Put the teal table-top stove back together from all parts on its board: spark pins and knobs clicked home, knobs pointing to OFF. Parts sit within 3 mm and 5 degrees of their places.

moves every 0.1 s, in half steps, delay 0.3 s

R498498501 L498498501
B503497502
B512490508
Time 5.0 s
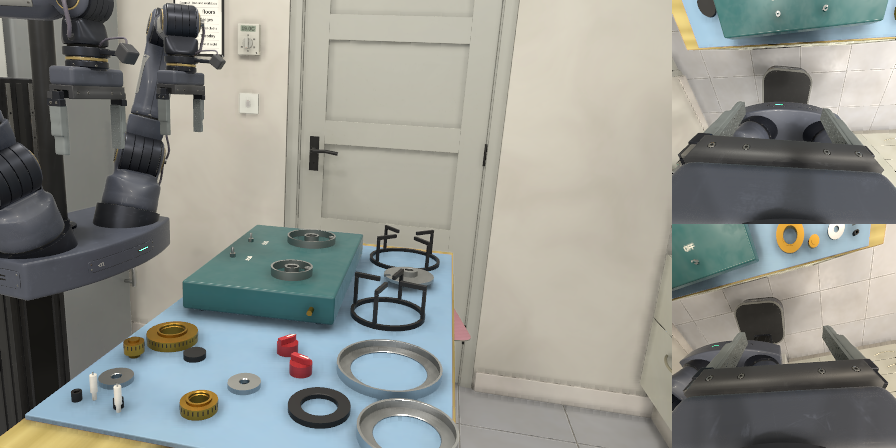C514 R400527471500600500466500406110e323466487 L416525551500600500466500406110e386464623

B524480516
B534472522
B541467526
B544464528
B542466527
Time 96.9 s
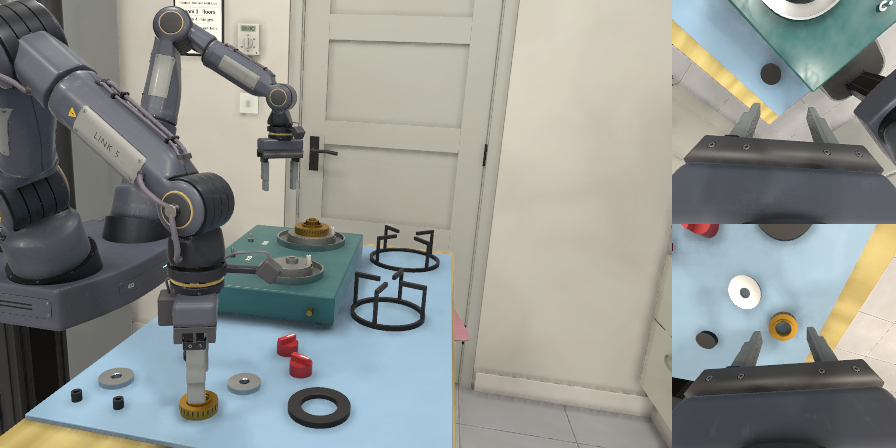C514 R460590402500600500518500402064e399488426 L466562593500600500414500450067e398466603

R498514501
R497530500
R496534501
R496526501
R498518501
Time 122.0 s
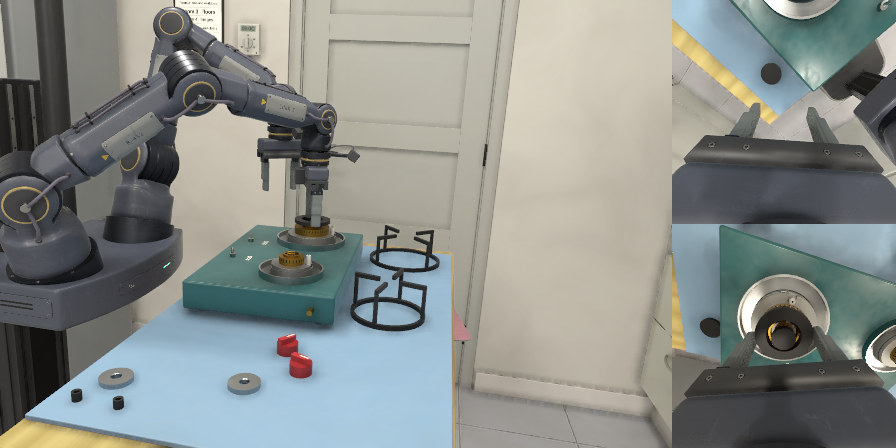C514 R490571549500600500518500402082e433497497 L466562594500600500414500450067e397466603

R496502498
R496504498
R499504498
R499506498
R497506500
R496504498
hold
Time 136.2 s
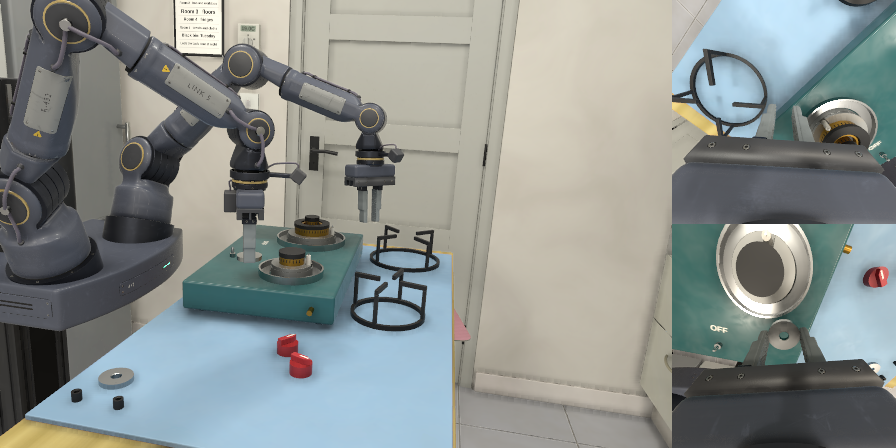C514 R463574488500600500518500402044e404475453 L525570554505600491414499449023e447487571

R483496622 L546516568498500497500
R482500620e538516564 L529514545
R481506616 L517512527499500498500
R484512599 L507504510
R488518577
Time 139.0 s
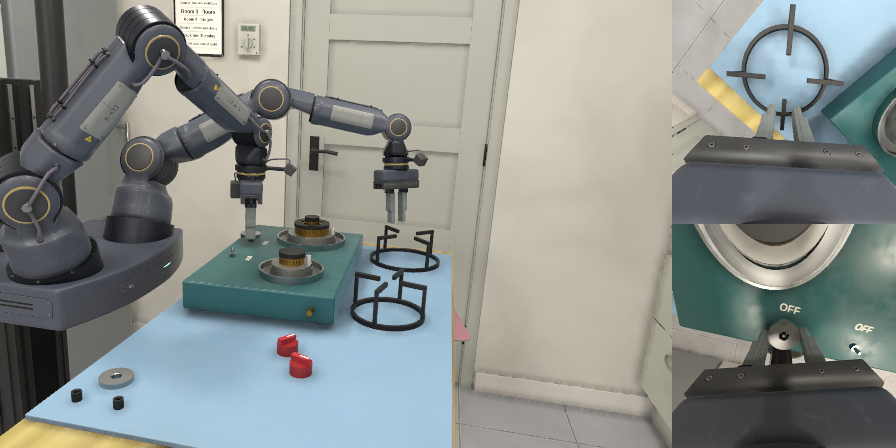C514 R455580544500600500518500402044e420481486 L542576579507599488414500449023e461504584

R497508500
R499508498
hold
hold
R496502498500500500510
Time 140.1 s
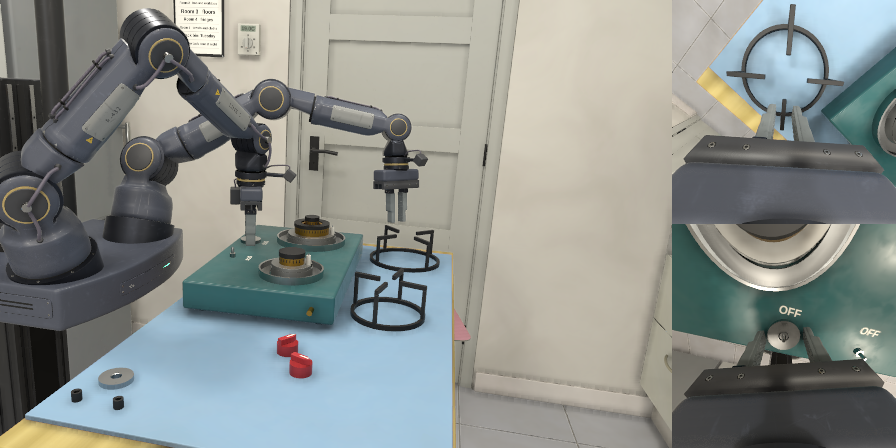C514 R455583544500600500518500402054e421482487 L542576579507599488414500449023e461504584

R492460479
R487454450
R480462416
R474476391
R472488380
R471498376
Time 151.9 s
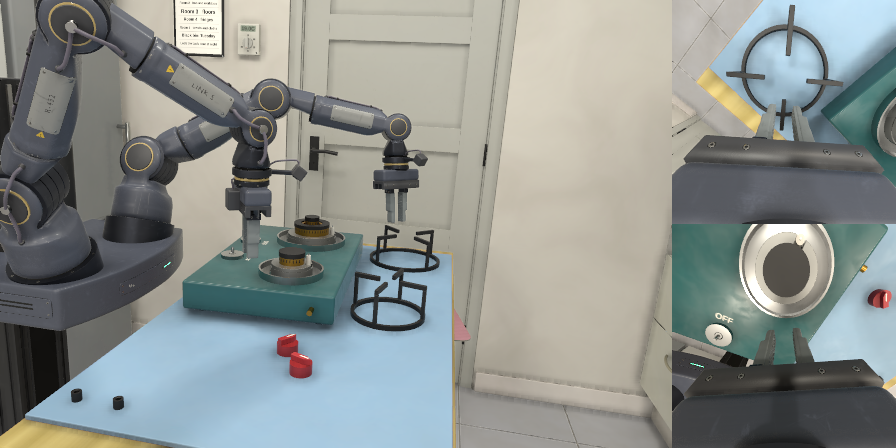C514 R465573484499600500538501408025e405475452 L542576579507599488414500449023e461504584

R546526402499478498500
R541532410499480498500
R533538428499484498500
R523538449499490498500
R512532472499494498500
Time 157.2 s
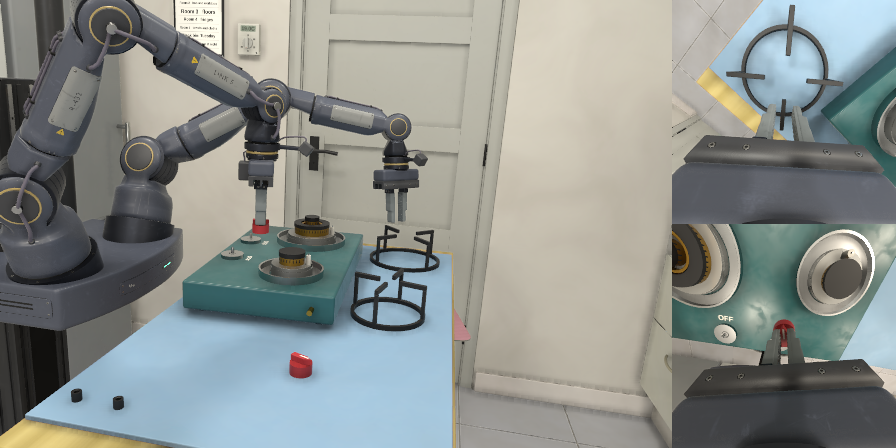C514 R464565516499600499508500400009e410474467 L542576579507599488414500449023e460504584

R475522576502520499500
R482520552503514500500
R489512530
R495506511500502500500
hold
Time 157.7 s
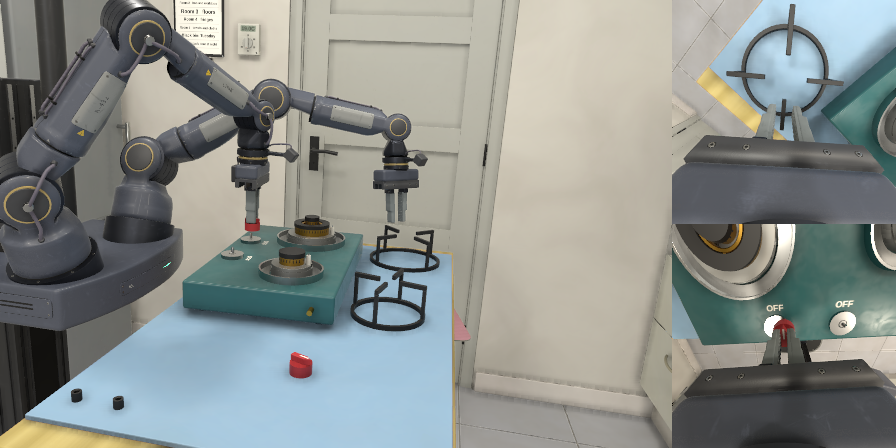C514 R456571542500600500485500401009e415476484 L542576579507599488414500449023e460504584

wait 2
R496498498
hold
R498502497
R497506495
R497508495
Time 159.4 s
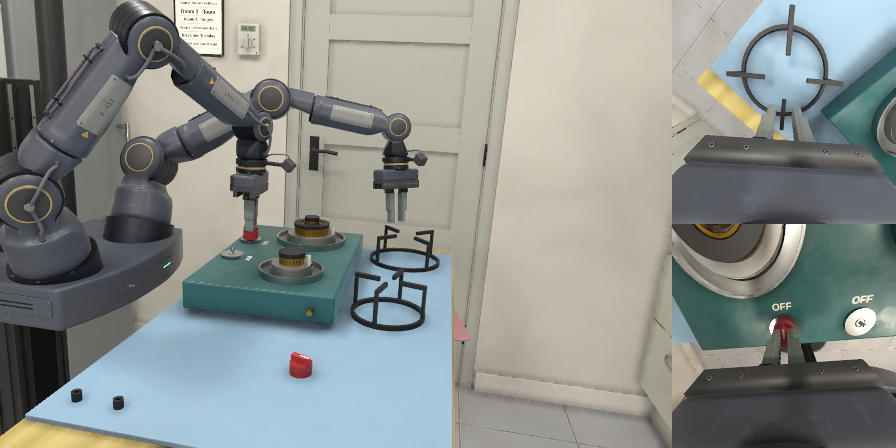C514 R455577544500600500483500401009e417478488 L542576579507599488414500449023e460504584

R496530498
R496532498
hold
R499500498
hold
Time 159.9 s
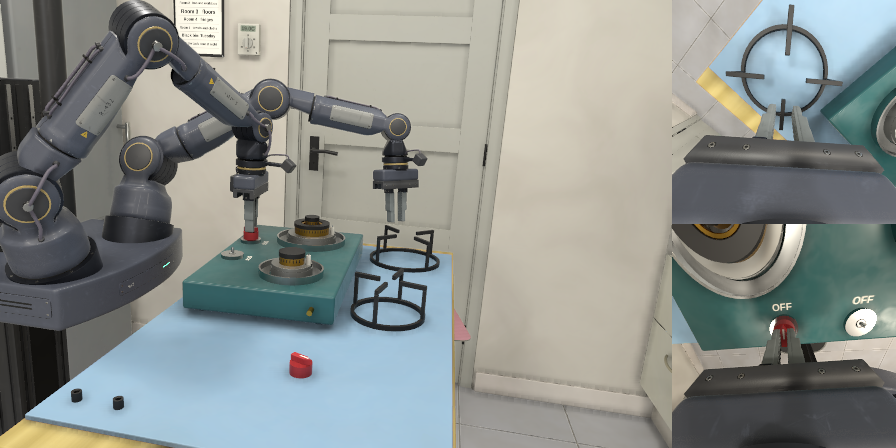C514 R455577544500600500483500401009e417478489 L542576579507599488414500449023e461505584

L497496500
hold
hold
hold
R497498500
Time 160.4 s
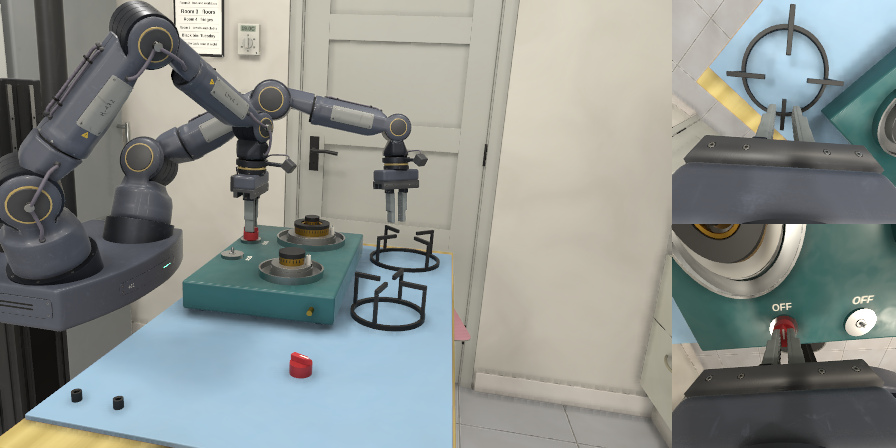C514 R455577544499600500483500401009e417479488 L542576579507599488414500449023e461505584

R496496498
hold
hold
hold
R496498498
hold
hold
hold
R496498498500500500510
R496498498500500500508
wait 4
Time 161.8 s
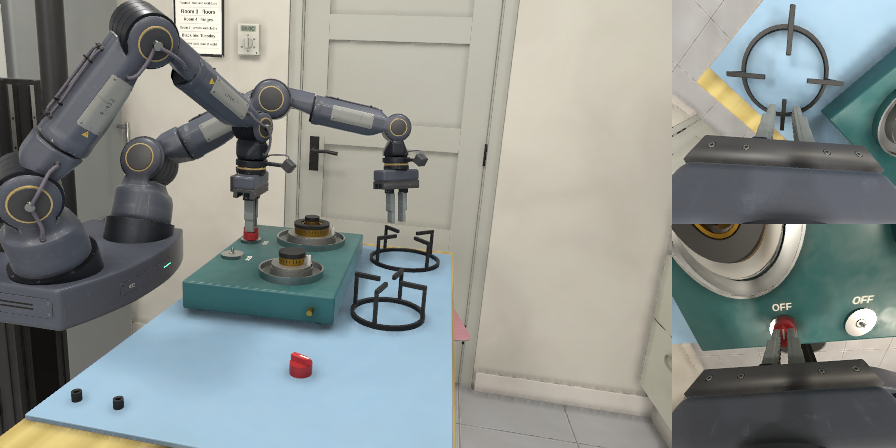C514 R455577544500600500483500401009e416478488 L542576579507599488414500449023e460504584

R499494498500500500508
R500478497
R502466486500502500500
R510464456500506500500
R522468423502508499500
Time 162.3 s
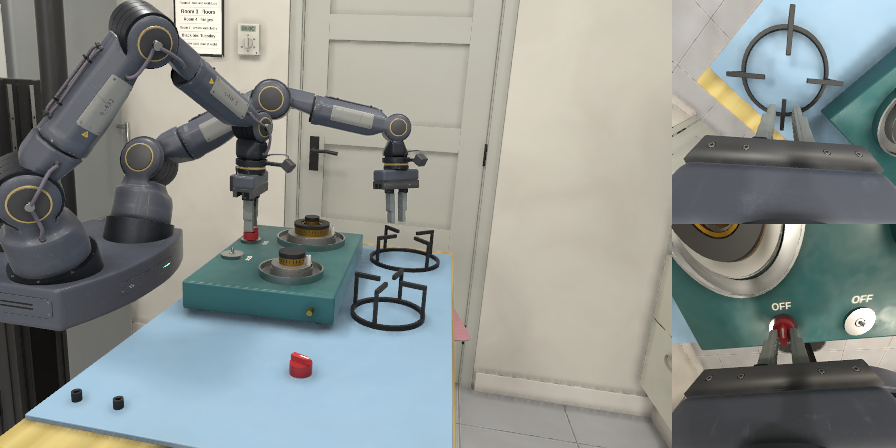C514 R455576544499600500483500401017e416478488 L542576579507599488414500449023e460504584

R527476400500510500500
R531482388500512500500
R533488386500512500500
R535494383500512500500
R533498384500510500500
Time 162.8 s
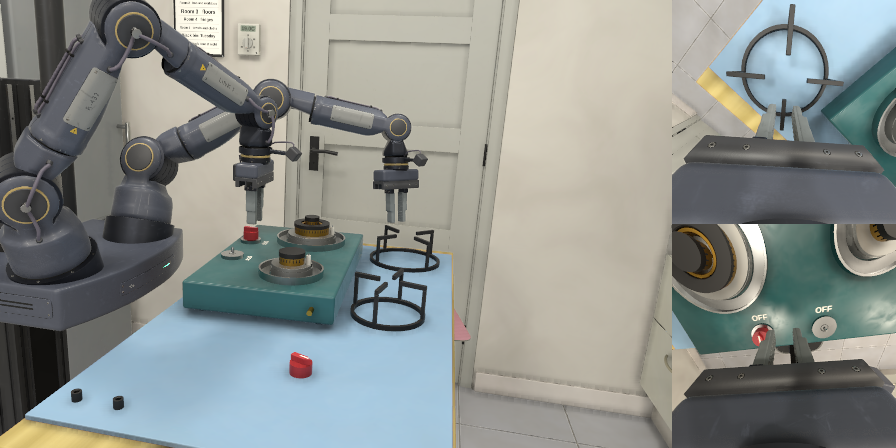C514 R459569532500600500479500402025e412474477 L542576579507599488414500449023e460504584

R533500384499512498500
R534502385499512498500
R533504384499512498500
R531508385498512501500
R533510384498512501500
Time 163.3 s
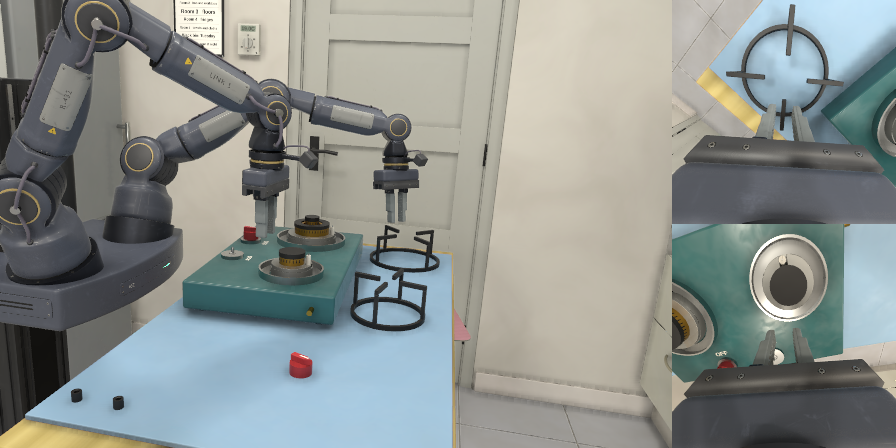C514 R470567497500600501467500406025e408474463 L542576579507599488414500449023e461504584

R534514385500512500500
R534518385499510498500
R533524384499510498500
R532530389499512498500e530540459
R531538395499512498500
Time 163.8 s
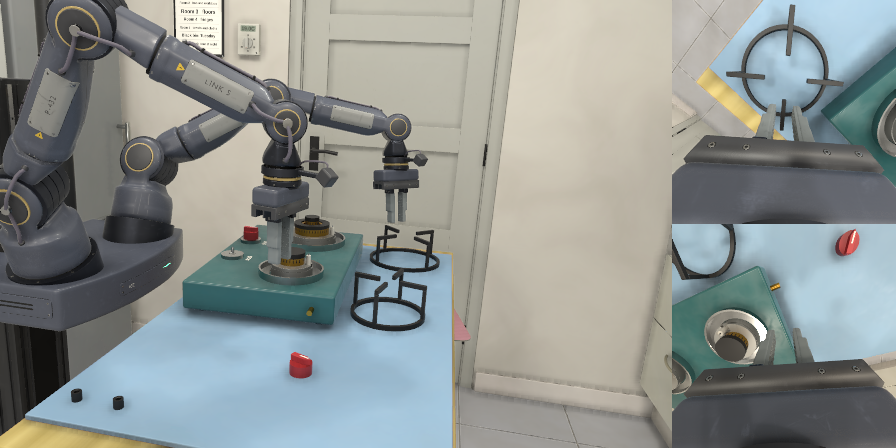C514 R480570465499600501456500410025e410478453 L542576579507599488414500449023e460504584

R526544406499510498500
R518548428500506500500
R512546455500504500500
R505538477
R501524492499502498500
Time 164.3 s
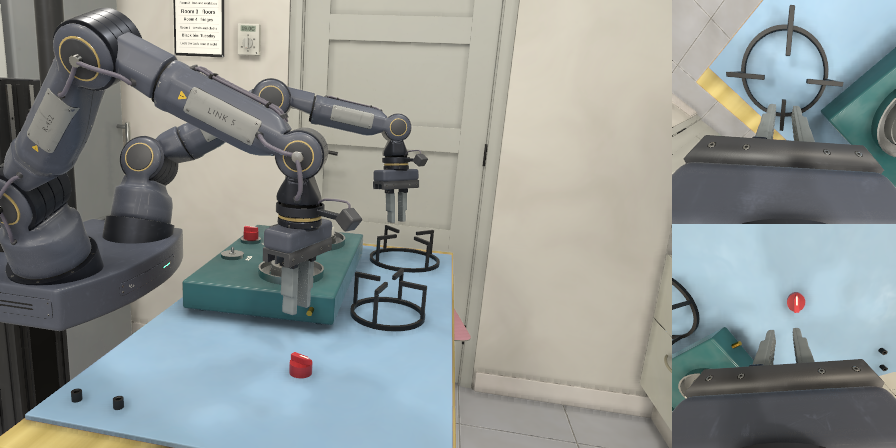C514 R489579435500600500447500415025e417489443 L542576579507599488414500449023e460504584

R499508498
hold
R498498501
hold
R498504501
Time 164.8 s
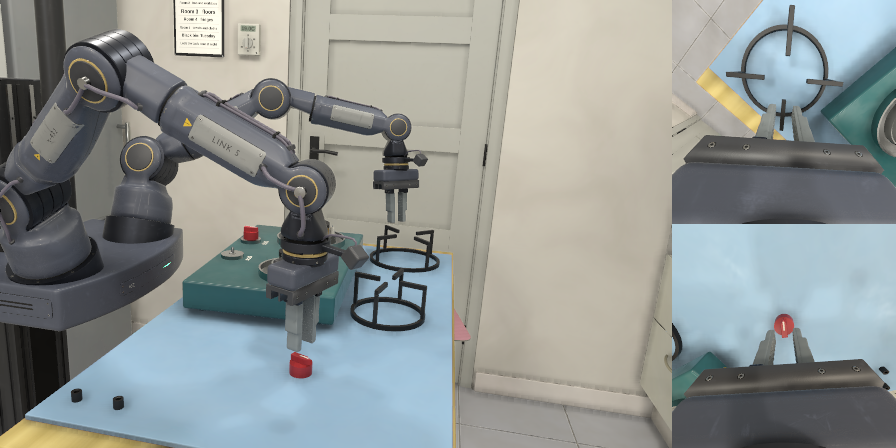C514 R491588428500600500445500416025e421494440 L542576579507599488414500449023e460504584

R497516500
R497524500
R497524500500502500500
R497518500
R498512501
R498506501
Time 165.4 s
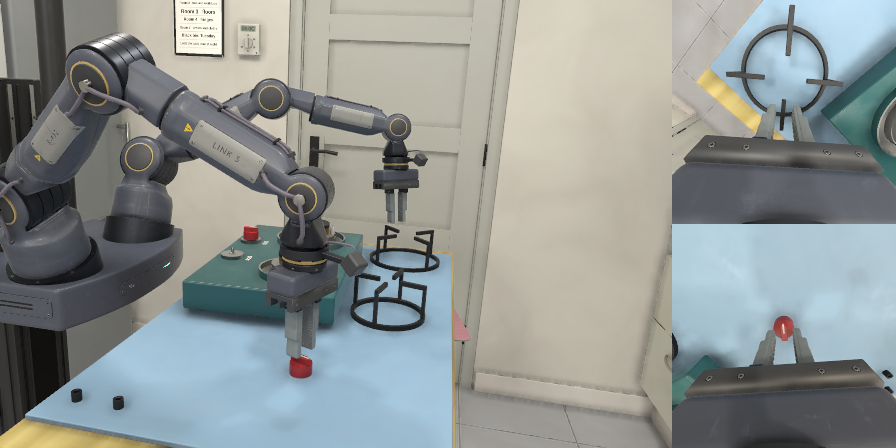C514 R491591428500600500445500416025e422496439 L542576579507599488414500449023e460504584

hold
R497498500500500500475
hold
R498498501
hold
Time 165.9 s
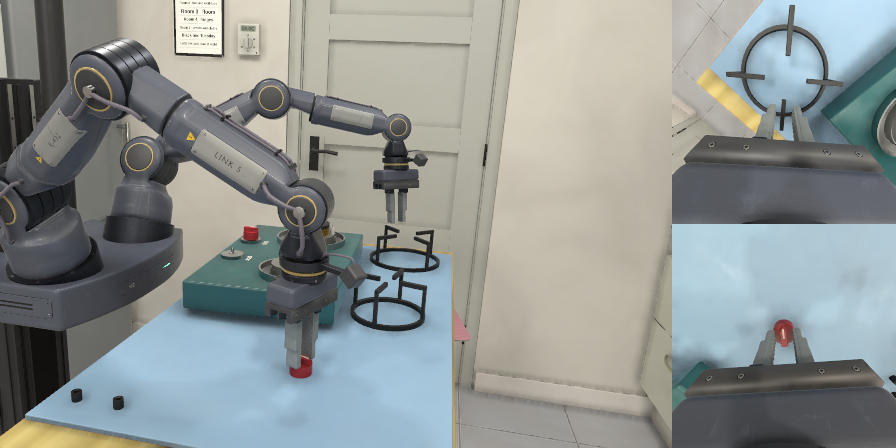C514 R491595428500600500444500417025e423497439 L542576579507599488414500449023e460504584

hold
hold
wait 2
R497484502
R495468506
R485448528500496500500
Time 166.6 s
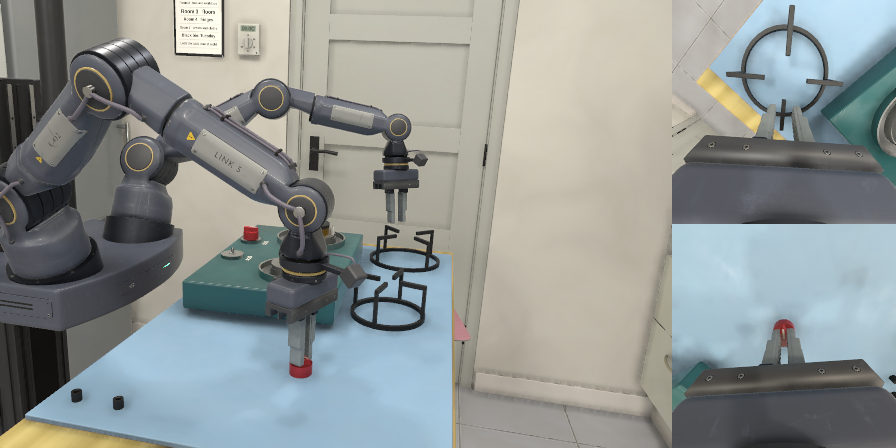C514 R491594428500600500444500417009e423497439 L542576579507599488414500449023e460504584

R475434552500492500500
R463432575500490500500
R455444593500488500500
R451456601500486500500
R451466603501486502500
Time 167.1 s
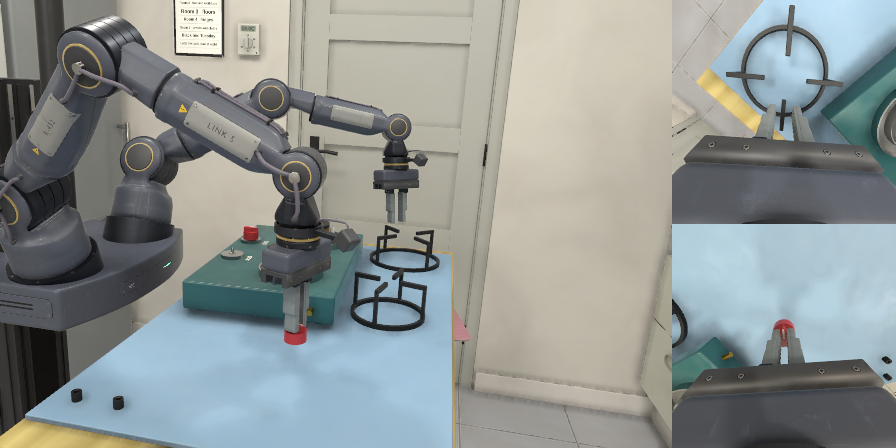C514 R487582436500600500448500415009e418490442 L542576579507599488414500449023e460504584

R448470607501486502500
R447476608500484500500
R445480610500484500500
R447484608501486502500
R448488610501486502500
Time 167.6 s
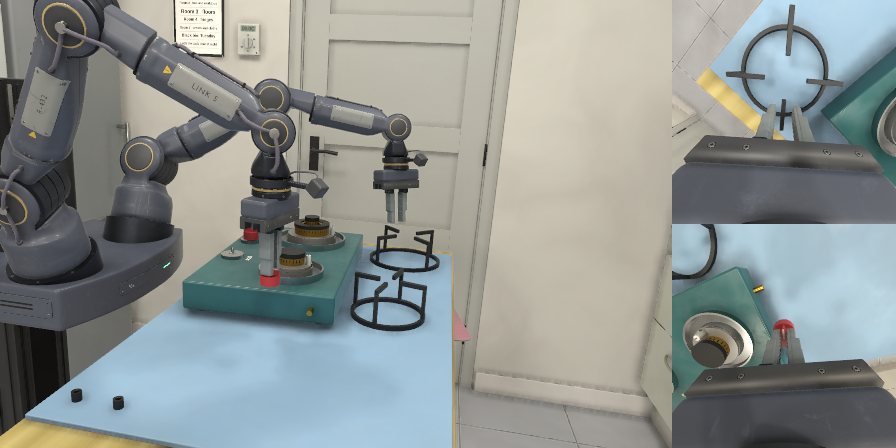C514 R474572464500600500459500409009e407477451 L542576579507599488414500449023e460504584

R446492611501484502500
R448496607500486500500
R451502601500486500500e508498529
R456508587503488500500
R465512571503490500500
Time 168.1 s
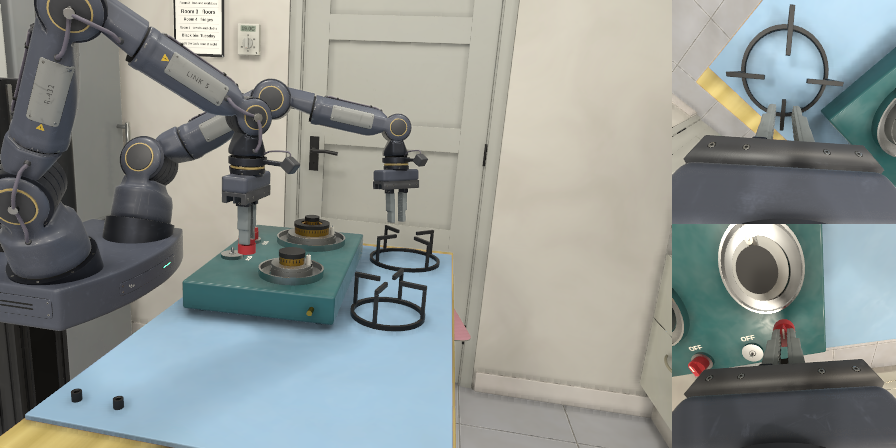C514 R459569495500600499473499404009e401471460 L542576579507599488414500449023e461504584

R477514543500494500500
R486514525500496500500
R494508509
hold
hold
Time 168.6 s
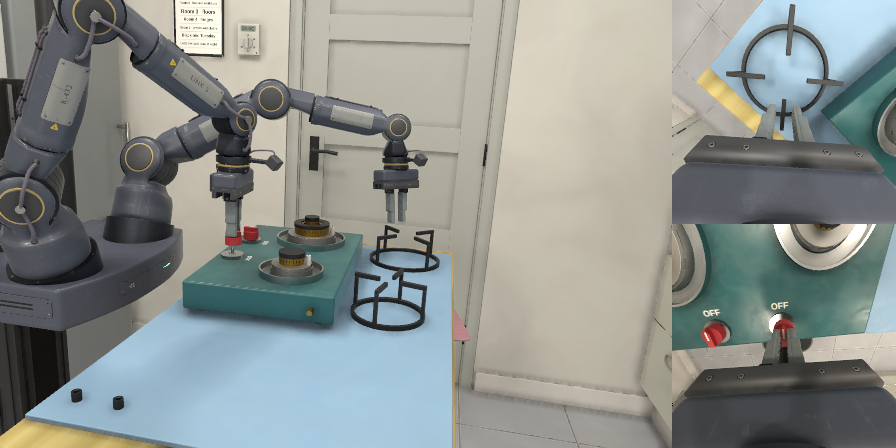C514 R451572513500600499482499402009e403471467 L542576579507599488414500449023e461504584

hold
hold
hold
R498500497
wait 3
R497500500
R497504500
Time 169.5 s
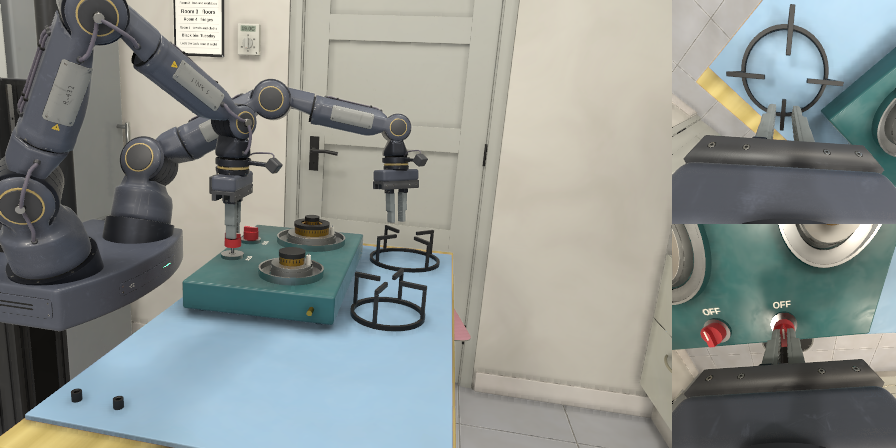C514 R450573514499600500482500402009e404471468 L542576579507599488414500449023e461504584

R497506500
R496508498
R496510498
R497512500
R499510498
R499510498
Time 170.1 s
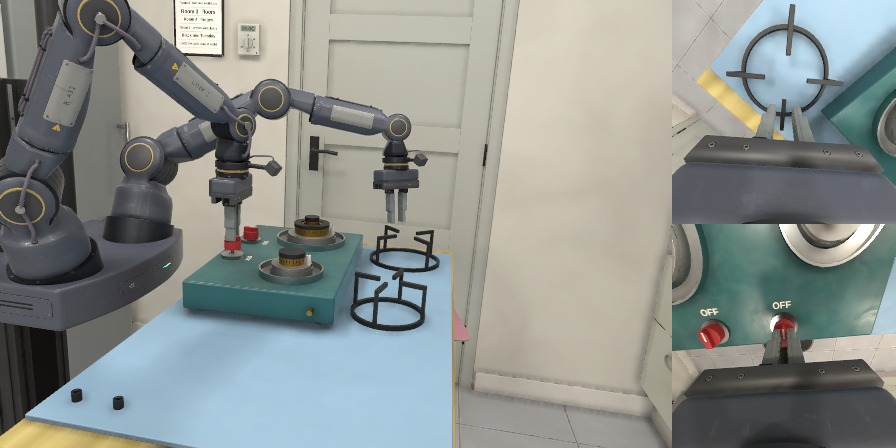C514 R450574514500600500482500402009e405471468 L542576579507599488414500449023e460504584

R497510500
R497512500
R497518500
R497522500
R497526500
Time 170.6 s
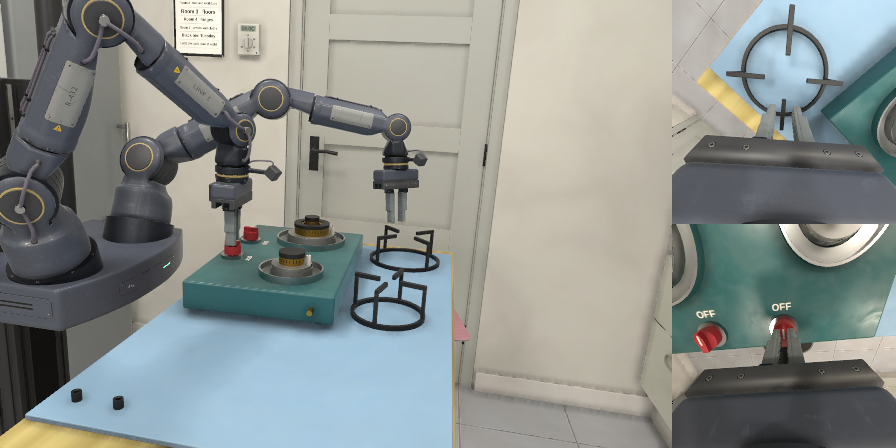C514 R450577514500600500482500402009e406472469 L542576579507599488414500449023e461504584

R497530500
R497532500
R499500498
hold
hold
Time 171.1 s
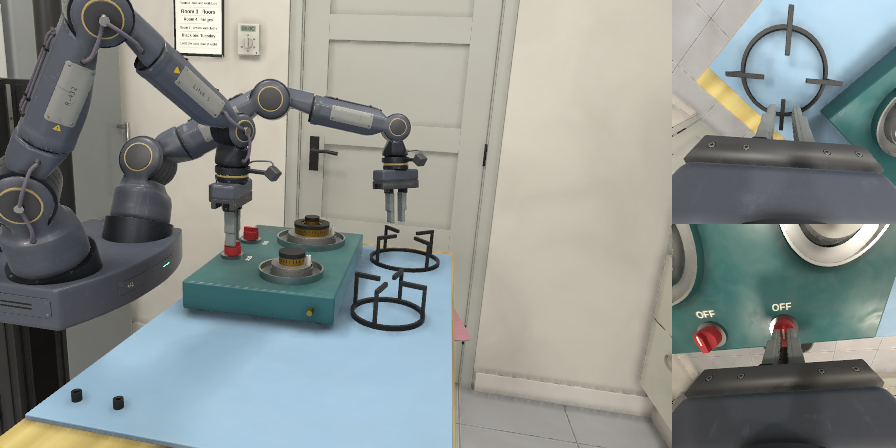C514 R450577514500600500482500402009e407472469 L542576579507599488414500449023e461505584

hold
hold
hold
R497498500
R497496500
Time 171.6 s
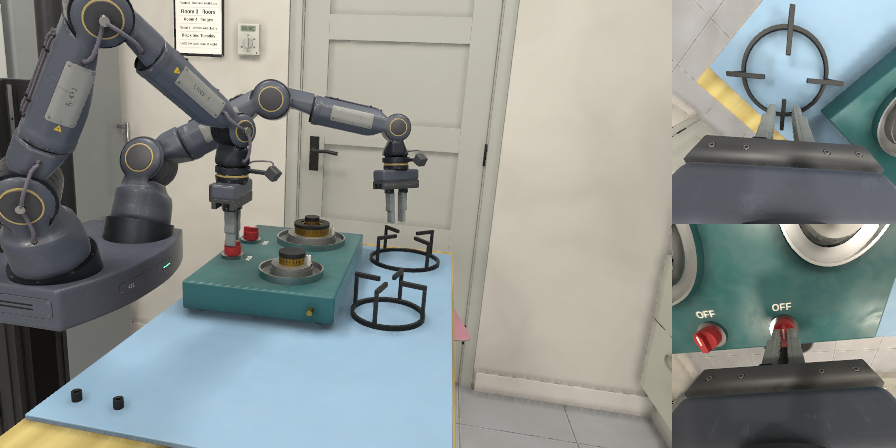C514 R450577514500600500482500402009e406472469 L542576579507599488414500449023e461505584

hold
hold
hold
R497498500
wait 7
R497498500500500500510 L497516500
R497498500500500500508 L497530500
L496534498
L496528498
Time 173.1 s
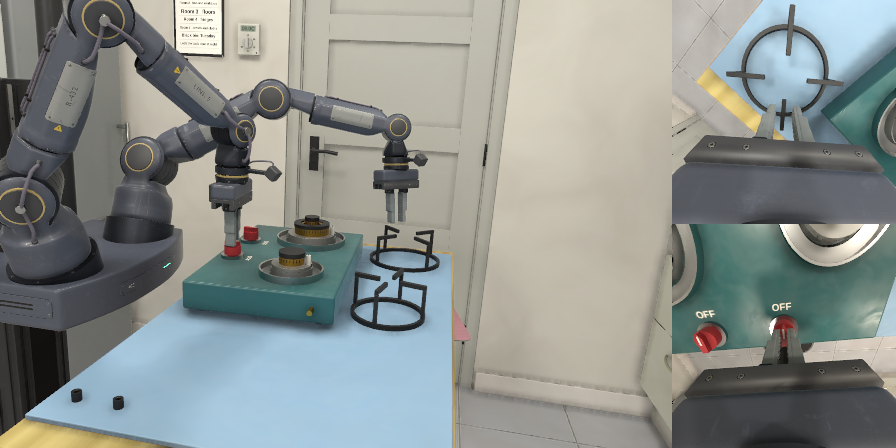C514 R450577514500600500482500402009e406472469 L542577579507599488414500449023e460504584

L497518500
R499500498 L497510500
hold
hold
hold
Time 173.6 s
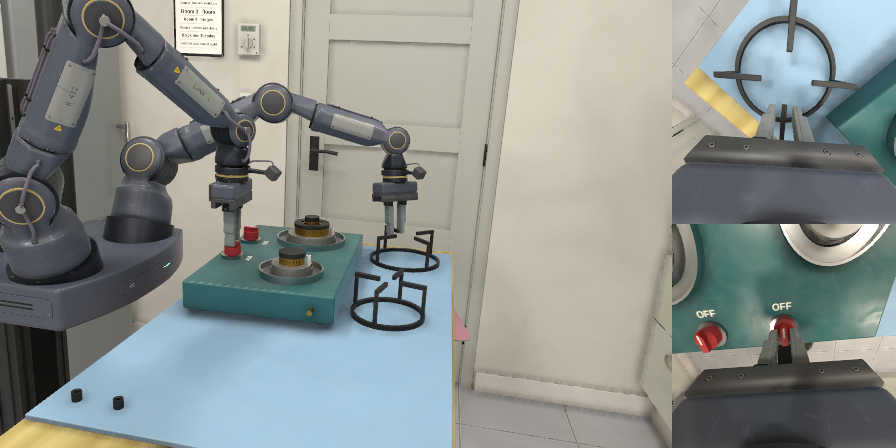C514 R450577515500600500482500402017e406472469 L542584579507599488414500449023e462507584

L499498498500500500477
hold
L497498500
hold
hold
hold
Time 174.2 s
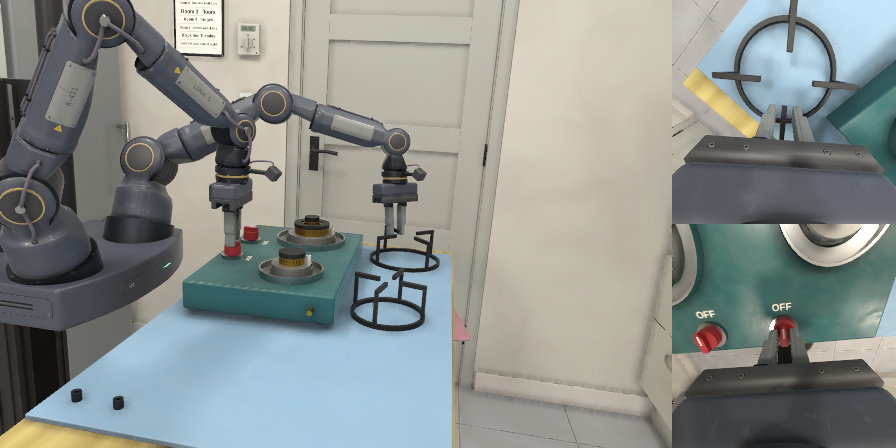C514 R450577514500600500482500402017e406472469 L542585579507599488414500449020e462507584

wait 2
R499482498500500500506 L497490500
R505464497 L496478498
R534460486500504497500 L495458496
R565466474499508496500 L492444496
R593476461499512496500 L484426494
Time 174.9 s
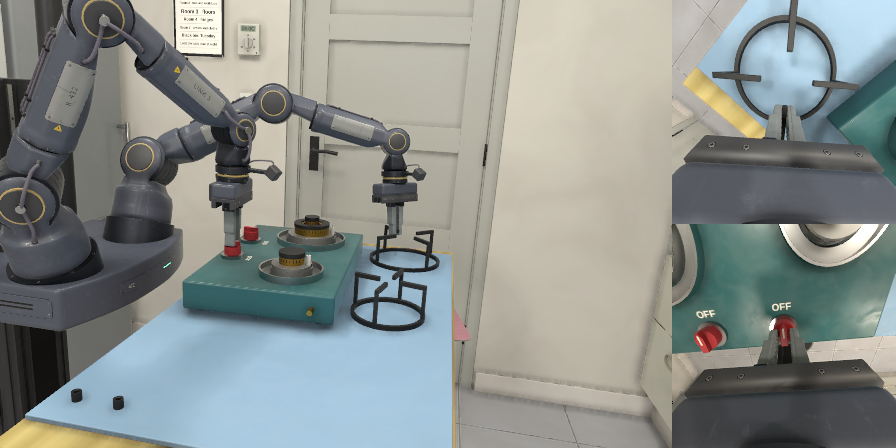C514 R450576514499600500482500402017e405471468 L542585579507599488414499449006e462507584

R613482455498514494500 L470416489499498498500
R617490454497512492500 L454412483
R617494454497512492500 L439418479
R620500452499514491500 L427426476499498498500
R617506454499514491500 L420440473498496501500
